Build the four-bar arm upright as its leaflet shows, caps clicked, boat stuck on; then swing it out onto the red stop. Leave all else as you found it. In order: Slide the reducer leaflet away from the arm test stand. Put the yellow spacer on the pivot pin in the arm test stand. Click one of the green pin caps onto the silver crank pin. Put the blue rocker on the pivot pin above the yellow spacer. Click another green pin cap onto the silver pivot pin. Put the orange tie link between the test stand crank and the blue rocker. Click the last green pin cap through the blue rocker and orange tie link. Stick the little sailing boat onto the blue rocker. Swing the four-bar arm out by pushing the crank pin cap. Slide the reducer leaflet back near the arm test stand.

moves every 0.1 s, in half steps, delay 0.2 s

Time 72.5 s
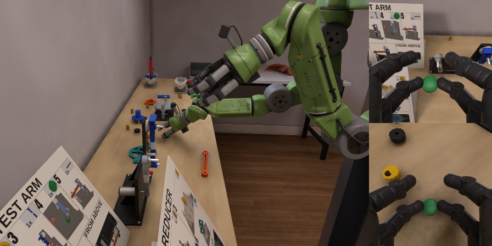C523 R482635547442564550565500576033t518476647i518524646m482515645r482483646e593577508 L509544403421562500501500600032t518525647i518476647m482484645r482516645e603568405

hold
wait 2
Rm500506497r500496497
Rm500508498r500492498
Rm500508498r500492498
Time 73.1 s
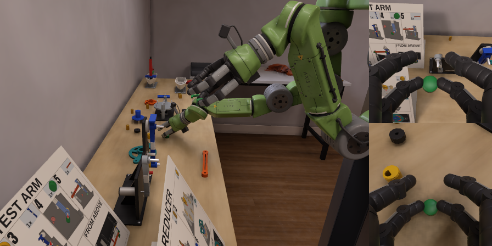C523 R482635547442564550565500576033t518476647i518524646m482515645r482484645e593577508 L509544403421562500501500600032t518525647i518476647m482484645r482516645e603568405

Rm500513500r500487500
Rm500507502r500494502
Rm500503503r500498503
Rm500499503
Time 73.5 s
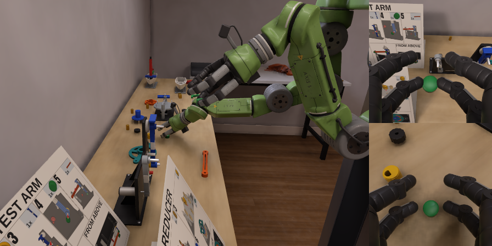C523 R482635547442564550565500576033t518476647i518524646m482526643r482473643e593577508 L509544403421562500501500600032t518525647i518476647m482484645r482516645e603568405

Rm500498502r500502502
hold
hold
hold
R502502500
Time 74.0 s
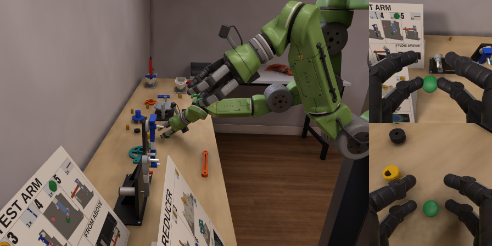C523 R482635547442564550565500576033t518476647i518524646m482527647r482473647e593577508 L509544403421562500501500600032t518525647i518476647m482484645r482516645e603568405

R502504500
hold
hold
hold
Rm500491502r500509502
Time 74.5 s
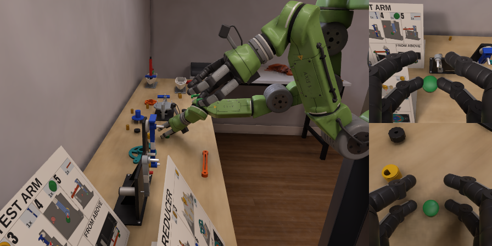C523 R482635547442564550565500576033t518476647i518524646m482526647r482474647e593578508 L509544403421562500501500600032t518525647i518476647m482484645r482516645e603568405

Rm500483496r500517496
Rm500482495r500518495
Rm500482493r500518493
Rm500482492r500518492
hold
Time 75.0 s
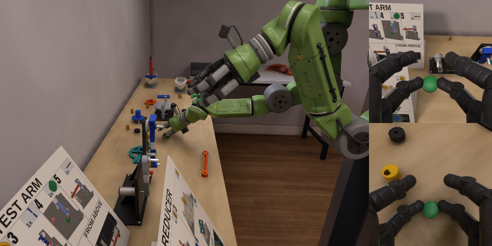C523 R482635547442564550565500576033t518476647i518524646m482516645r482484645e593578508 L509544403421562500501500600032t518525647i518476647m482484645r482516645e603568405

hold
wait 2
Rm500504497r500496497
Rm500508498r500492498
Rm500508498r500492498
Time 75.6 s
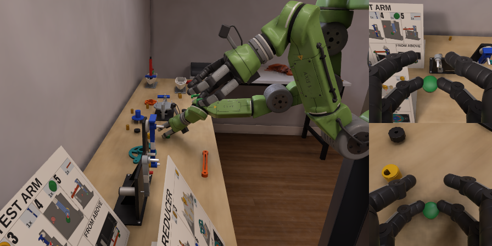C523 R482635547442564550565500576033t518476647i518524646m482515645r482485645e593578508 L509544403421562500501500600032t518525647i518476647m482484645r482516645e603568405

Rm500512500r500488500
Rm500506502r500494502
Rm500502503r500498503
Rm500498503r500502503
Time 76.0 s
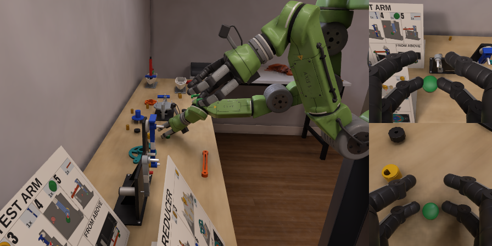C523 R482635547442564550565500576033t518476647i518524646m482523643r482476643e593578508 L509544403421562500501500600032t518525647i518476647m482484645r482516645e603568405

hold
hold
hold
R508498495
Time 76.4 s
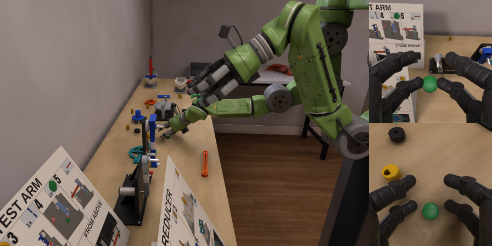C523 R482635547442564550565500576033t518476647i518524646m482525646r482475646e593578508 L509544403421562500501500600032t518525647i518476647m482484645r482516645e603568405

R511498491
R509498493
R504498498
hold
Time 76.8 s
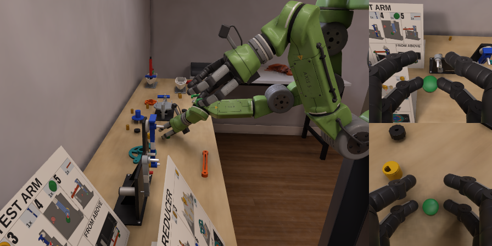C523 R483635546442564550565500576033t518476647i518524646m482525646r482475646e594578508 L509544403421562500501500600032t518525647i518476647m482484645r482516645e603568405

hold
Rm500492500r500509500
Rm500484496r500516496
Rm500484496r500517496
Rm500484495r500516494
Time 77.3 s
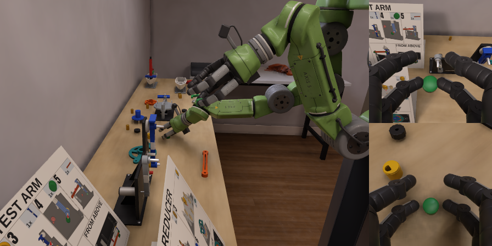C523 R483636546442564550565500576033t518476647i518524646m482521646r482479646e594578508 L509544403421562500501500600032t518525647i518476647m482484645r482516645e603568405

Rm500483493r500518492
Rm500482492
hold
hold
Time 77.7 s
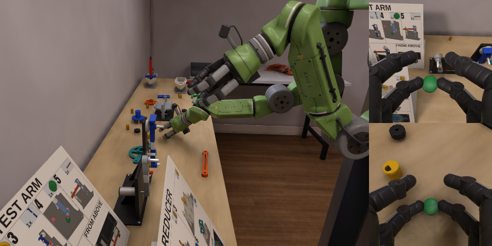C523 R483635546442564550565500576033t518476647i518524646m482516645r482484645e594578508 L509544403421562500501500600032t518525647i518476647m482484645r482516645e603568405

hold
R504470498500502500500
R505446487496506504500
R510448453481520516500
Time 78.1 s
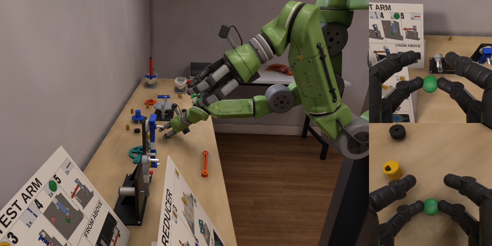C523 R483635546442564550565500576033t518476647i518524646m482516645r482484645e594578508 L509544403421562500501500600032t518525647i518476647m482484645r482516645e603568405

R518472416465534529500
R521486398457542536500
R522492391455546538500
R522494390454546540500
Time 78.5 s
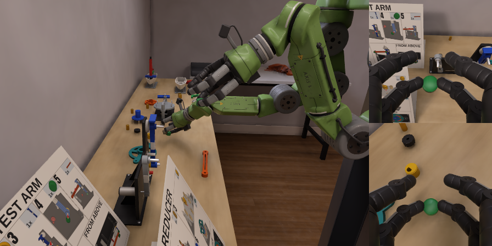C523 R485626534441564549576523561033t518476647i518524646m482516645r482484645e598577505 L509544403421562500501500600032t518525647i518476647m482484645r482516645e603568405

R522498388454546540500
R522498390453546538500
R522496390453546538500
R522496390453546538500
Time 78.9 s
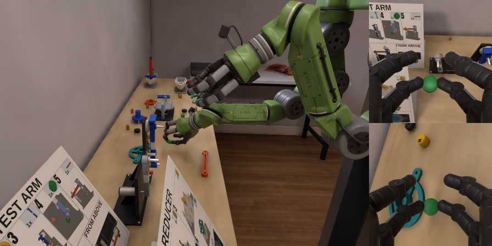C523 R489625511439562549578560521033t518476647i518524646m482516645r482484645e602581500 L509544403421562500501500600032t518525647i518476647m482484645r482516645e603568405

R522496388454546540500
R524496387453546538500
R524496389453546538500
R522494391453546538500e477490450
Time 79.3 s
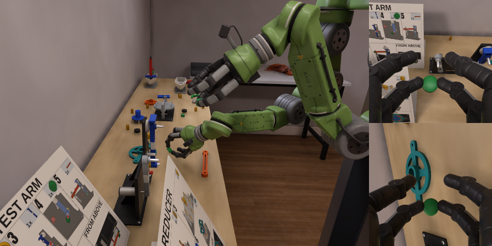C523 R494625487437561549556579474033t518476647i518524646m482516645r482484645e602583494 L509544403421562500501500600032t518525647i518476647m482484645r482516645e603568405

R520496392453546538500
R515496398455542536500
R506496413461536532500
R487496447476522518500
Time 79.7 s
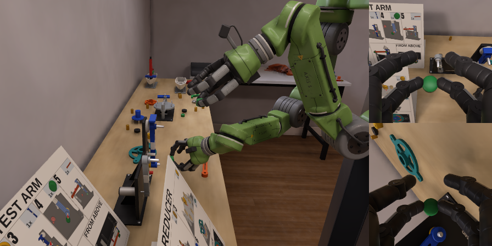C523 R498624464437559551518574435033t518476647i518524646m482516645r482484645e597582483 L509544403421562500501500600032t518525647i518476647m482484645r482516645e603568405

R470498481491508507500
R476498500
R490498503
hold
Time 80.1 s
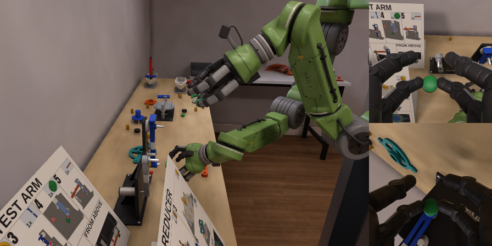C523 R494624454437558551499565424033t518476647i518524646m482516645r482484645e591580474 L509544403421562500501500600032t518525647i518476647m482484645r482516645e603568405

hold
R502498502498500500500
R500502502
R496504504498500502500
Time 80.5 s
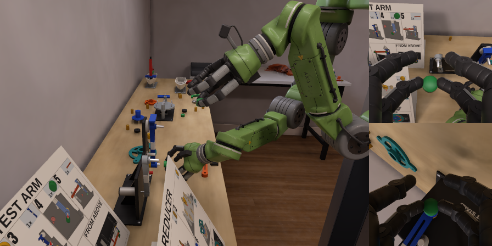C523 R494624454437559551499565424033t518476647i518524646m482516645r482484645e590579474 L509544403421562500501500600032t518525647i518476647m482484645r482516645e603568405

R494502505
R492498503
R490498501
R490498501
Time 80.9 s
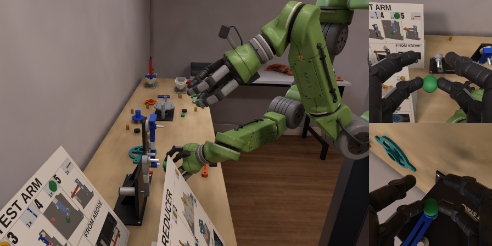C523 R492624454436559550499564423033t518476647i518524646m482516645r482484645e590580474 L509544403421562500501500600032t518525647i518476647m482484645r482516645e603568405

R490498503
R490498503
R490498501
R492498501
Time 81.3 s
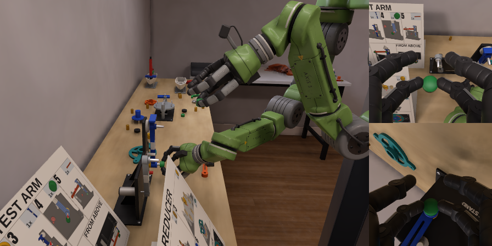C523 R490624455437559551499564424033t518476647i518524646m482516645r482484645e588579473 L509544403421562500501500600032t518525647i518476647m482484645r482516645e603568405

R494498503
R494498503
hold
hold
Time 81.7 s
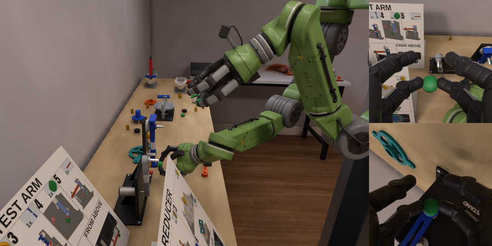C523 R488624455437559550499564424033t518476647i518524646m482516645r482484645e586578472 L509544403421562500501500600032t518525647i518476647m482484645r482516645e603568405

hold
R494498501
R492498501
hold
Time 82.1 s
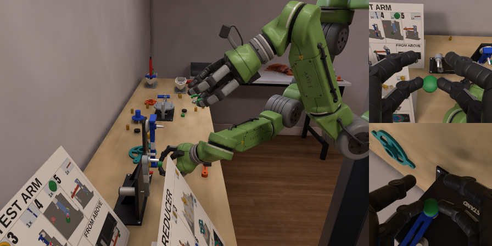C523 R488624455437559550499564423033t518476647i518524646m482516645r482484645e586578472 L509544403421562500501500600032t518525647i518476647m482484645r482516645e603568405

R490498503
R490498501
R490496501
hold
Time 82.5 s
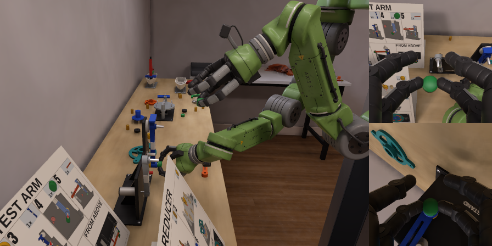C523 R487625455437559550499564423033t518476647i518524646m482515644r482484645e586578472 L509544403421562500501500600032t518525647i518476647m482484645r482516645e603568405

hold
Rm500491497r500509497
Rm500499500r500501500
Rt500499500i500501500m500501500r500499500
Rt500498500i500502500m500501500r500499500
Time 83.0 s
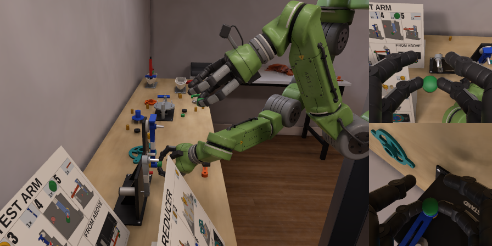C523 R487625455436559550499564423033t518476647i518524646m482516644r482483645e585577472 L509544403421562500501500600032t518525647i518476647m482484645r482516645e603568405

R500498502t500497500i500503500m500502500r500498500
Rt500496500i500504500m500502500r500498500
Rt500498500i500502500m500503500r500497500
Rm500502500r500498500
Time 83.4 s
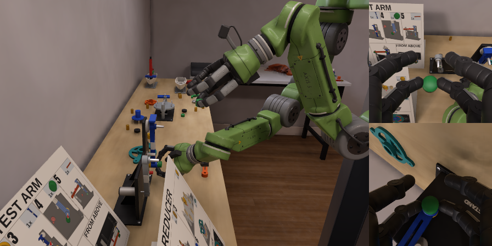C523 R486624454436559550499564424036t518474647i518526646m482518645r482481645e585577472 L508544403421562500501500600032t518525647i518476647m482484645r482516645e603568405

Rm500506501r500494501
Rm500507501r500494501
Rm500506501
Rm500504501r500497501
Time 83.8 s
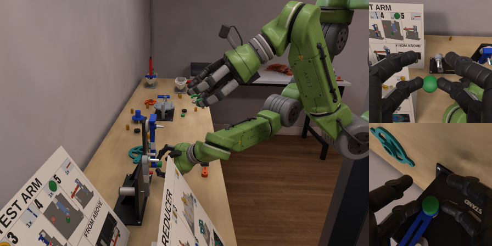C523 R486624455436559550499564423040t518471647i518528647m482522645r482477646e585577472 L509544403421562500501500600032t518525647i518476647m482484645r482516645e603568405

R516498503
R543498504500498498500
R558496517499488488500r500499500
R558490537499470472500
